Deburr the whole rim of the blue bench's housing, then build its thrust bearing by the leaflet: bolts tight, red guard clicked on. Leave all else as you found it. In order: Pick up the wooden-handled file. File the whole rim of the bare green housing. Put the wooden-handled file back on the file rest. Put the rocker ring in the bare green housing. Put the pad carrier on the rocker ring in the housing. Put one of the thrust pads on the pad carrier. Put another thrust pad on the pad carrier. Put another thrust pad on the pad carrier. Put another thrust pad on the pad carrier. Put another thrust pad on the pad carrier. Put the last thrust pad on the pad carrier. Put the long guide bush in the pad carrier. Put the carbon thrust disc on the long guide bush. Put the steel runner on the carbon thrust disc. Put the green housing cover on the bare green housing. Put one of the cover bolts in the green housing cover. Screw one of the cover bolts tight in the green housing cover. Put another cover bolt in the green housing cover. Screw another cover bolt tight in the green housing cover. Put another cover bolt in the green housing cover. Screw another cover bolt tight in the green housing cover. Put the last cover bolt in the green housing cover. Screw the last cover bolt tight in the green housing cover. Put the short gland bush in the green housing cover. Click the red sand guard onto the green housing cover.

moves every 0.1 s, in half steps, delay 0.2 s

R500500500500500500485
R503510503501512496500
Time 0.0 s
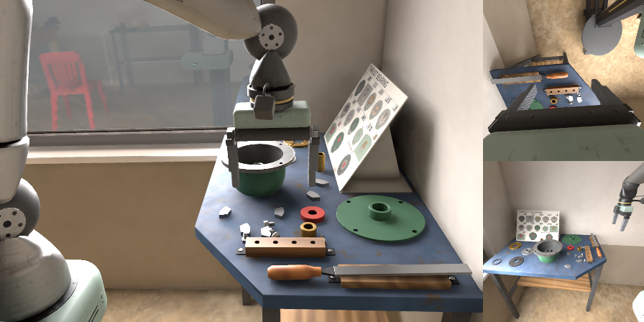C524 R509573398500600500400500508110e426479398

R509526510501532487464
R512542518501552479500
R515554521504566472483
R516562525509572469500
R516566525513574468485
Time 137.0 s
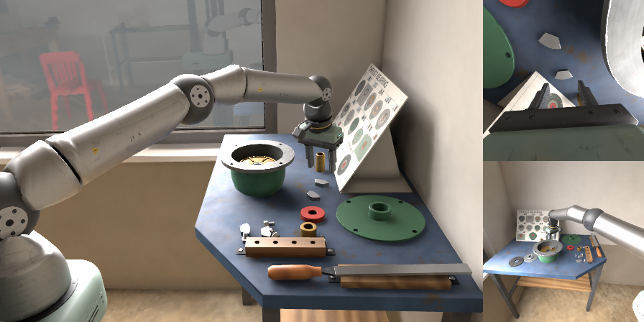C524 R550623510511599513422500562056e471551450

R500500500
hold
hold
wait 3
R502520501
R503538503
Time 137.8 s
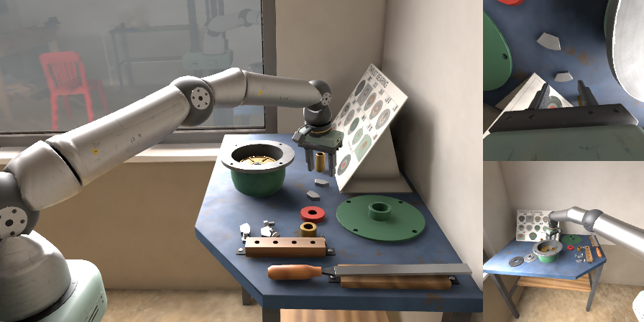C524 R550624510511599513422500562056e471551450

R503542503
R503528503
R502516501
R500506500
hold
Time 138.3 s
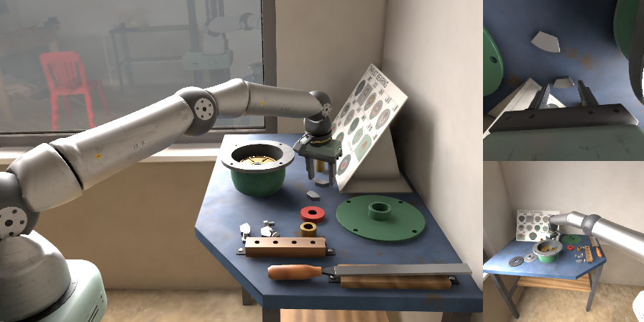C524 R551632511511599513422500562056e473558450

hold
hold
R500500500502500500484
hold
R500498502500500500500
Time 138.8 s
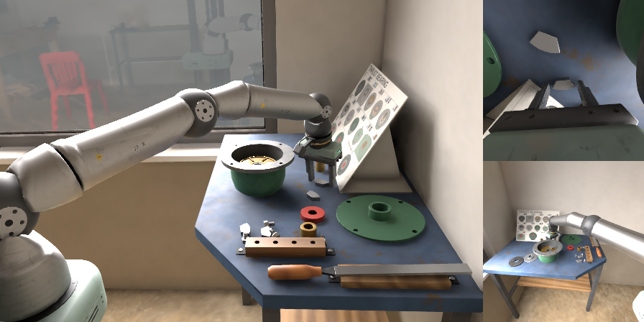C524 R550632511511598514422500562056e472557450

hold
hold
R500500498500500500494
hold
hold
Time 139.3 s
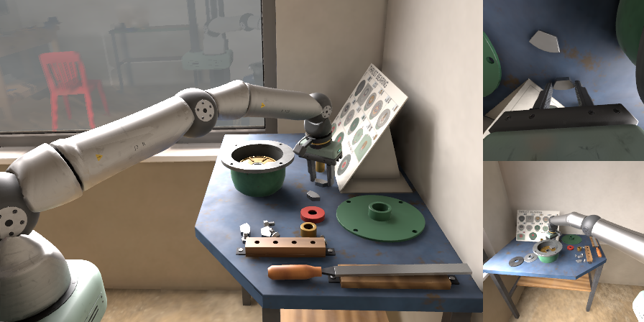C524 R550632511511598514422500562044e472557450

R500476500
R498452500
R490426502504496499500
R482412502508490500500
R468406503514484499500
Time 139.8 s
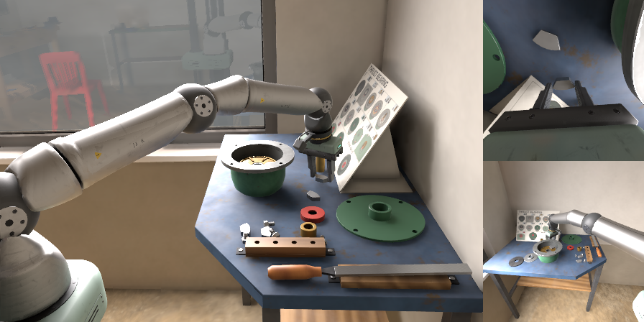C524 R550625511511598514421500562044e471549450

R454412505518480498500
R434422509518472496500e449390477
R424436510513466495500e447404476
R414456512505464495500
R407474514495464495500
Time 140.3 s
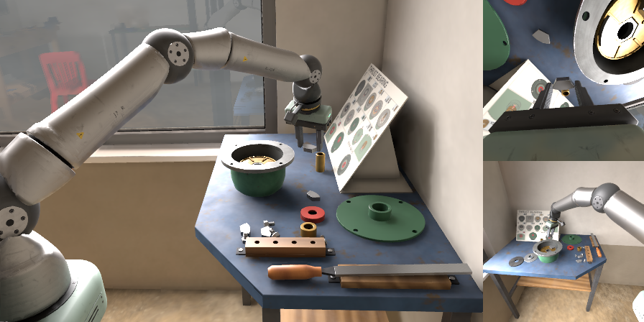C524 R537602513509595531410495544044e459520443

R404500519485464497500
R410524521479468499500
R430544525480478501500
R447552527486486501500
R468544522492492500500
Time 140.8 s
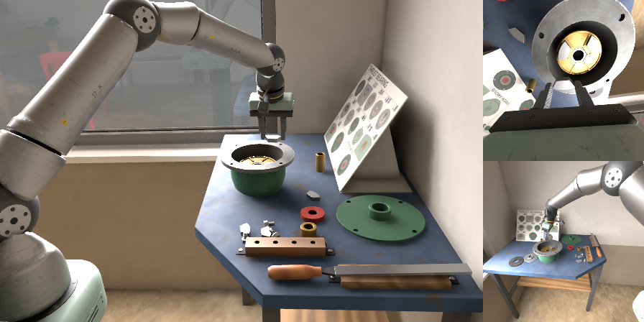C524 R513601518503597523401500513044e448513447

R483530514
R494516508
hold
hold
hold
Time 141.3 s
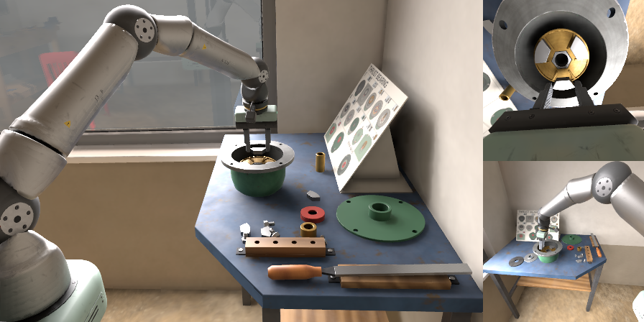C524 R506610522502598518400500508044e447517451

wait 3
R500510500500498500500
R500520498
R500524498
R500520500
R502512500
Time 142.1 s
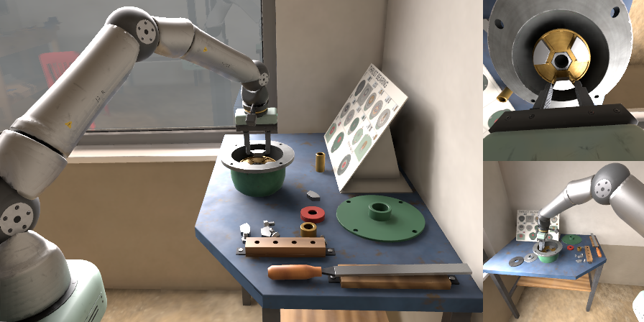C524 R506612522502598518400500507044e448518452

hold
hold
R500500500500500500510
R500500500500500500507
hold
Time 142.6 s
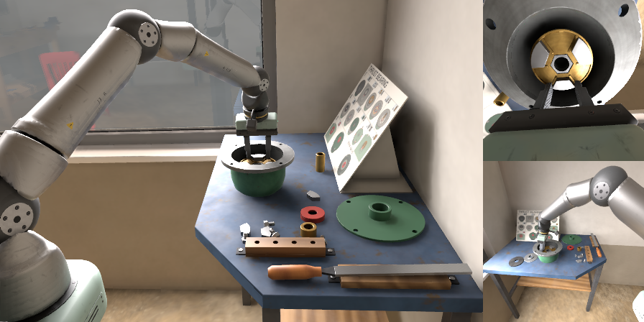C524 R506615522501598518400500507045e448519452

hold
hold
hold
R500478500
R503452497500500500497
R513438487500494500500
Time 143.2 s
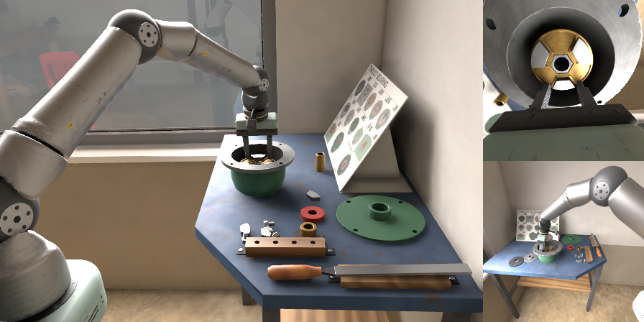C524 R506613522501598518400500507051e448518452

R529438475502486500494
R550446459504478499500
R565456445503472497494
R574474437503468497500
R575488435506466499500
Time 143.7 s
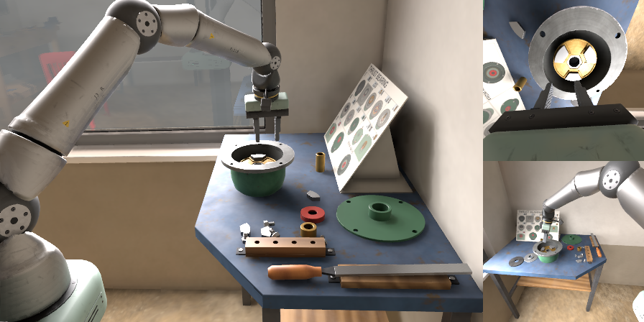C524 R517598513500598520400502492036e453513443

R575512435506466499500
R572536438505470497500
R562560448505474497500
R548576460505480497500
R530586472503486497500
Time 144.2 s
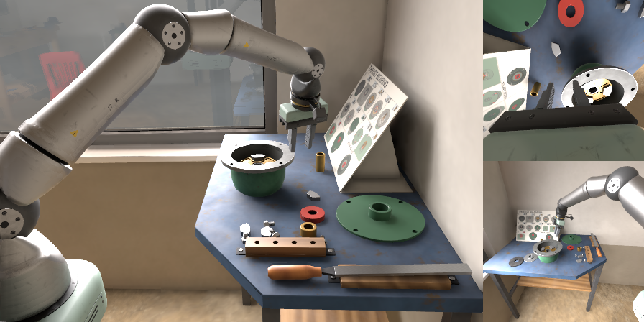C524 R536603496495597524407505463036e468519433

R517584484501492498500
R509566494
R503544497
R500520498500500500500
R500506500
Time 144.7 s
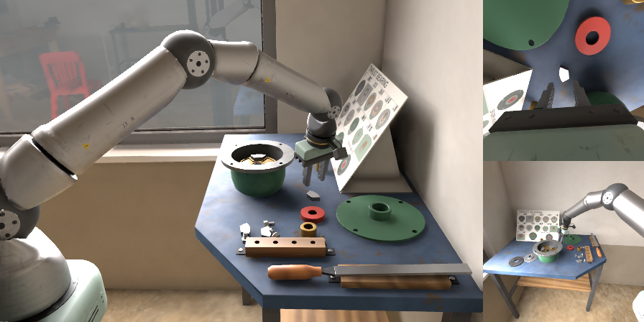C524 R541623491495597526410507456036e475528432

hold
hold
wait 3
R499520502
R497538507502498501500e505522511
R497540507e507524511
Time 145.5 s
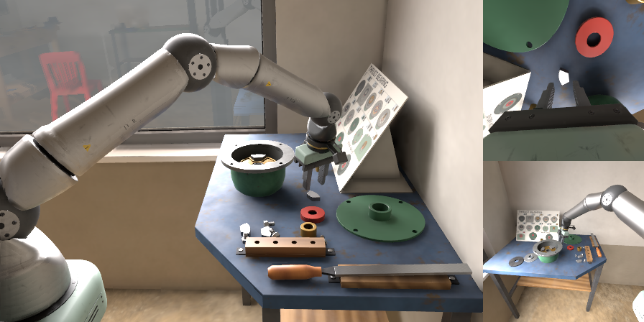C524 R541625492495597526410507456036e476529432

R499528504500498500500
R500514500
hold
R500500500
R500500500500500500464
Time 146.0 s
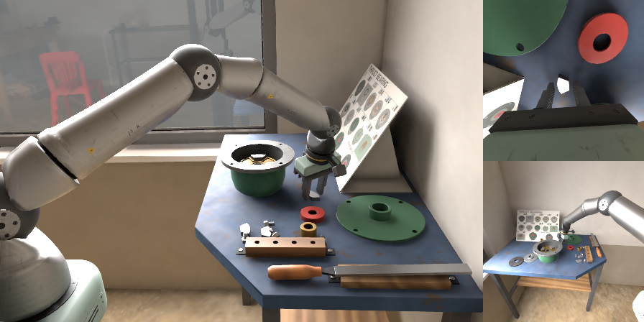C524 R541632493494596526411507455036e477533434

hold
hold
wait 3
R500474502
R500446502
R495420503
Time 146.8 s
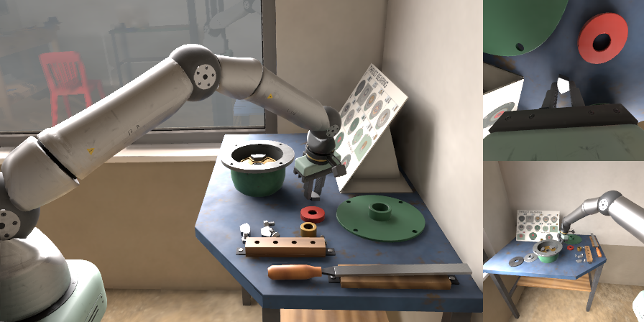C524 R541631493494596526411506455023e476532434

R490404509
R479396517500502500500
R467402526
R450420541500502500500
R438440552
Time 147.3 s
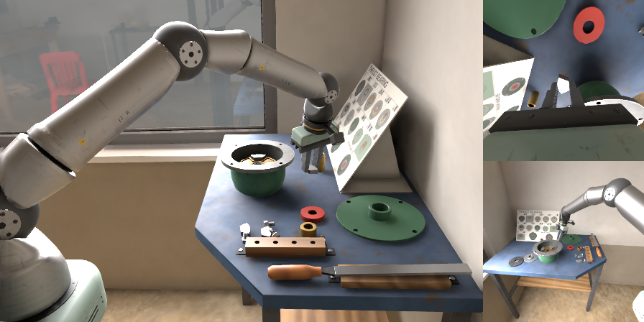C524 R537607496494596527411507456023e468519432

R428472560499502502500
R425504563500504502500
R435538555500504500500
R450554543
R471554525
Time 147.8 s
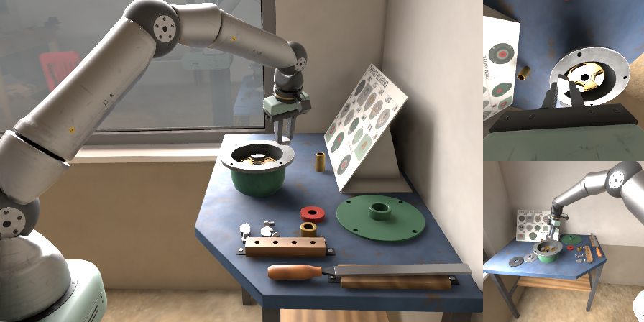C524 R519599511495596527409506458023e458513439

R486540511
R497518503
R500506500
hold
hold
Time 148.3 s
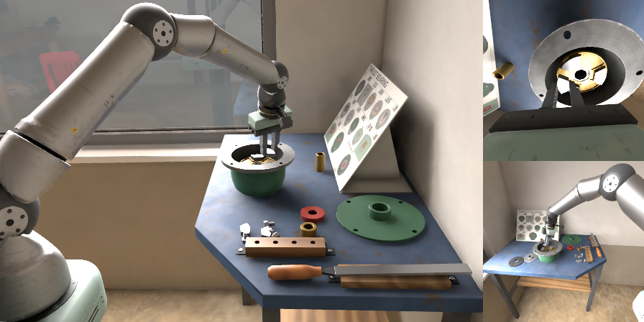C524 R513609516495596526409507458023e458516442

hold
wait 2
R498510500
R498522500500502500500
R498526500
R500520500
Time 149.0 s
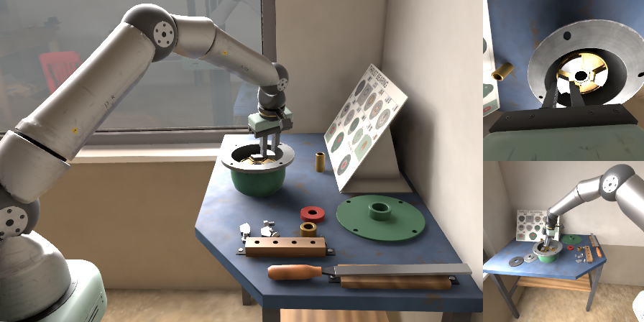C524 R513612516495596526409507459023e458517442

R502510500
hold
hold
R500502500500500500510
R500502500500500500507
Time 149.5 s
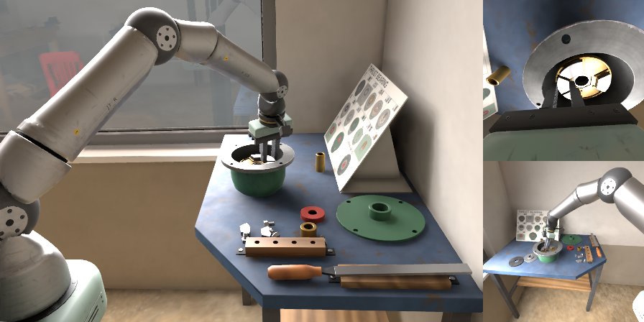C524 R513614516495596526409506459023e459518443

R500500500
hold
hold
hold
R500474500
R499448496
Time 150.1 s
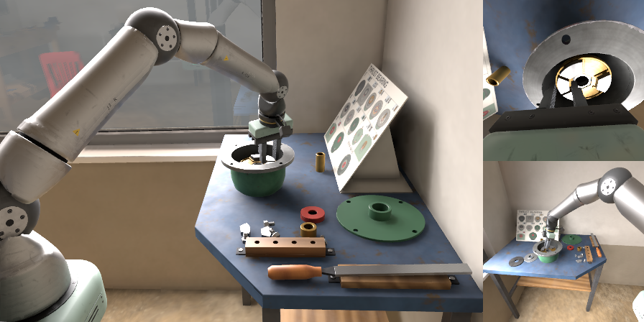C524 R513614516495596526409506459030e459518443

R493438479498502499500
R486444458492506500503
R479458429487510499500
R471478404483514498500e449440469
R466498393481516496500
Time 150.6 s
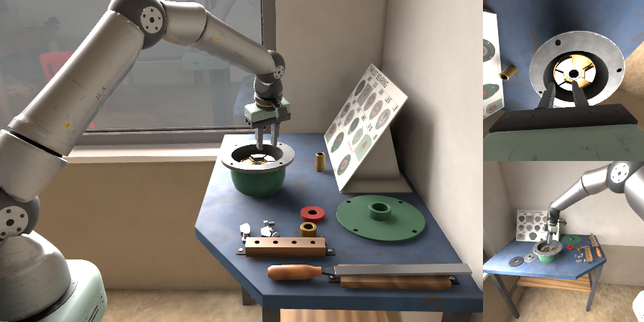C524 R511600506497598522407505463033e452507437

R466512391480516494500
R468524390480516494500
R468534392483516496503
R467544397483516496500
R471552402482514494500
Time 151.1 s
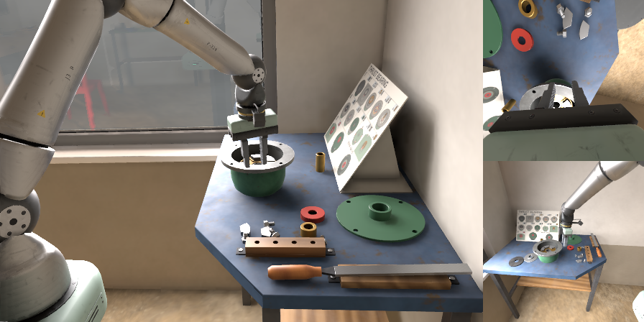C524 R501604477504600505403505477034e440494429

R474564418484512493500
R480568435489510496500
R488558460493506497500
R493542481
R497522495
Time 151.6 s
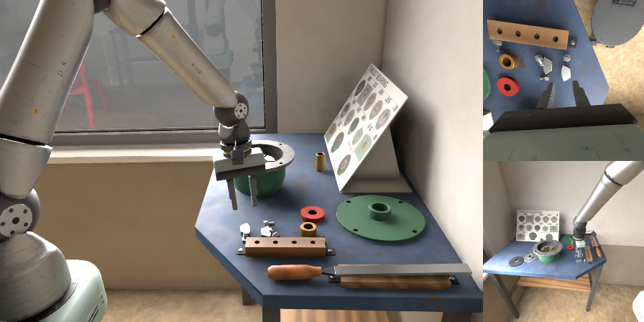C524 R495621456508599493401507487036e438495430

R500508498
hold
hold
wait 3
R502520500498502500500
R502540500498504500500
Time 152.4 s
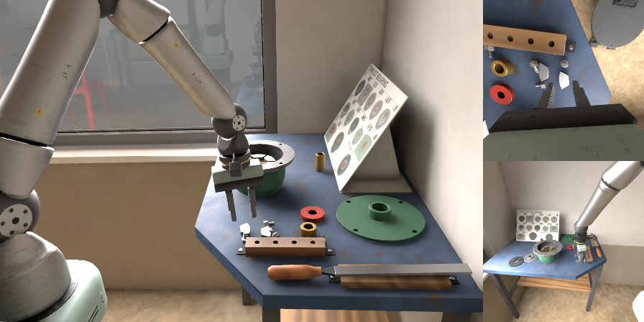C524 R495624455508599493401507487036e439496432

R502542500
R501530498
R501516498
R500506500
hold
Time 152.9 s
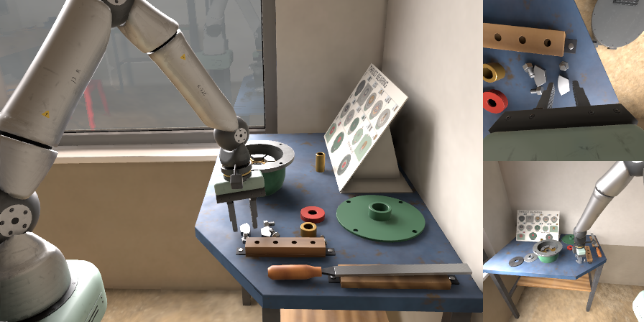C524 R495632455508599492401507488036e444501436

R500500500
R500500500500500500464
hold
hold
hold
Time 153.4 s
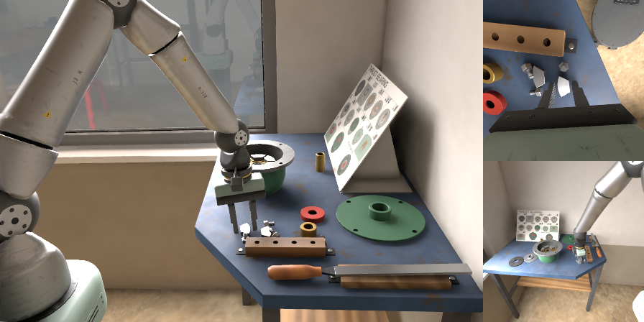C524 R495632455508599492401507488023e444501436

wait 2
R500480502500502500500
R501458506500508500500
R505442521502524500500
R508438541504542501500
R511432557504560501500
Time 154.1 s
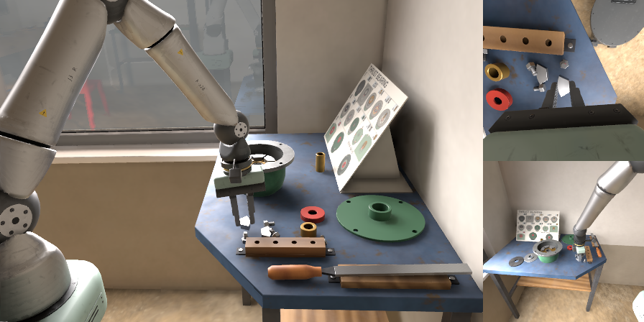C524 R496624457507599492400507497023e440497434

R513432565505570503500
R514436567503574503500e481512531
R514442567500574502500
R513450571500574502500
R514456569500576502500
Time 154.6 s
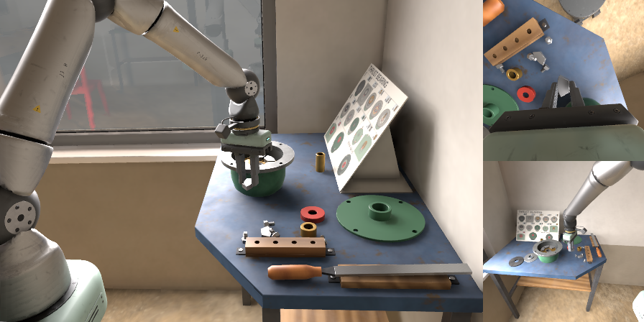C524 R499606475500600492419505559023e434499440

R514464567500576502500
R514474567499574502500
R514490567497572503500
R512510561497566503500
R509534547498552500500
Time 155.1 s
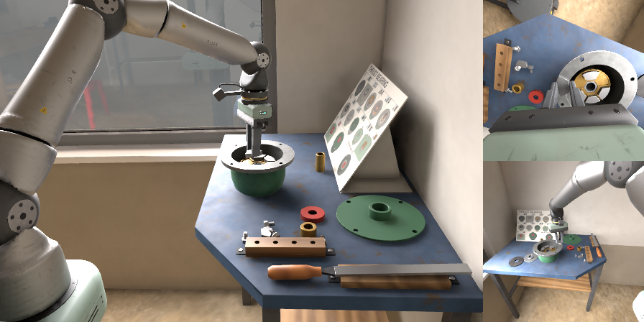C524 R503598494492599493478505597023e436510451

R507552531498536500500
R504550516500518500500
R501536506500508500500
R500518502
hold
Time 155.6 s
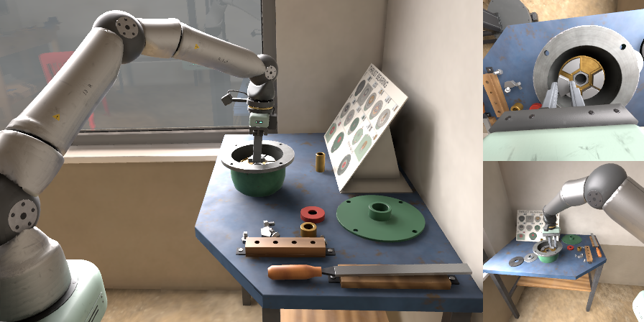C524 R505609501490599494508507599023e439520458

hold
hold
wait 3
R498512500500502500500
R496524499500504500500
R498526499
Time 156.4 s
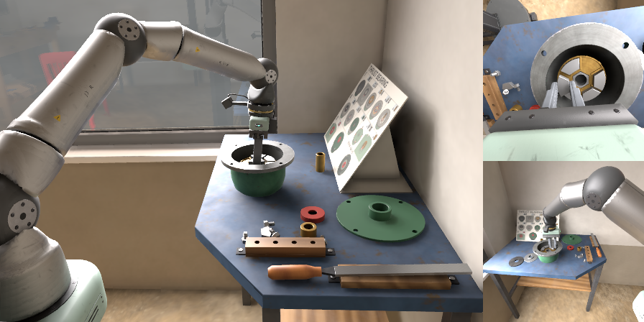C524 R505611501490599494509507599023e440521458

R500518500
R500510500
hold
hold
R500502500500500500510
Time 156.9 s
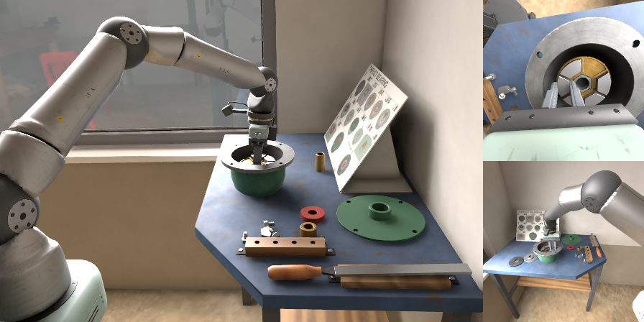C524 R504615501490599494510507599023e440522459

R500502500500500500507
hold
R500500500
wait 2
R500476500
R500452498500502500503
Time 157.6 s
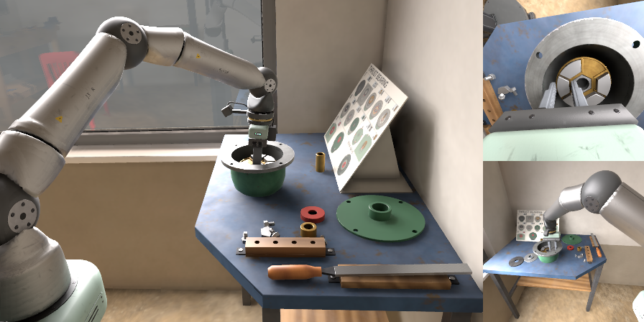C524 R504615501490599494510507599030e440522459

R502434489500506500500
R503432479500514498507
R502448456499530496500e475460481
R503472436499544494509e471462480
R505500419498556492500
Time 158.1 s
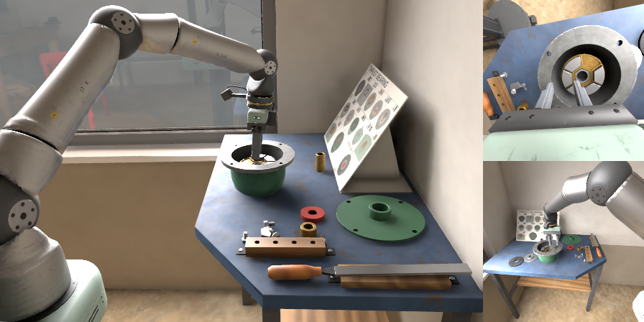C524 R505601498491599495519507598040e436514455

R508522404498564492507
R506538404498564492500
R506548406498564492500
R506556412501562494500
R507560416501558494500
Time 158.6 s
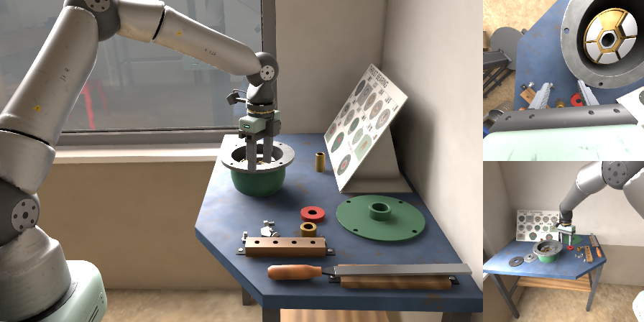C524 R506605474496600498569505572056e431506450

R507560424501550494500
R504554437501542496500
R504544456500528498500
R502532475500516498500e511514510
R500516490500508500500e504508507
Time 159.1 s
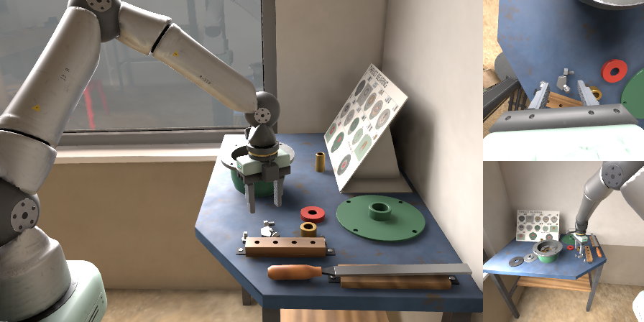C524 R508621453500600500595500532056e435509451

R499504496500502500500e501504504
hold
hold
hold
hold
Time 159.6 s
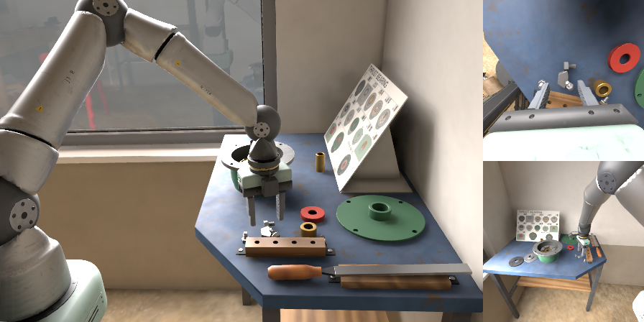C524 R508624451500600500596500527056e435510452

hold
R498516500500502500500
R499532502500504502500
R500534502
R502530500500502500500
R500526500
R498520500
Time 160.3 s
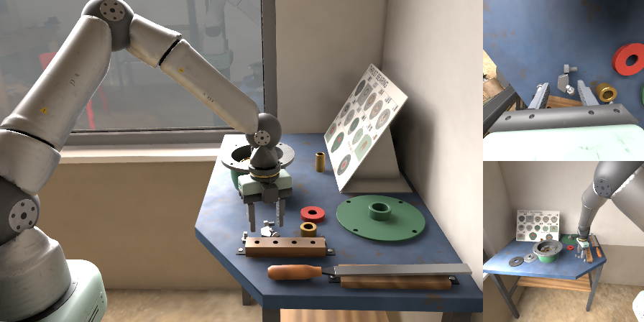C524 R508630451500600500597500525056e438514453

R500510500
R500504500
hold
hold
R500500500500500500460
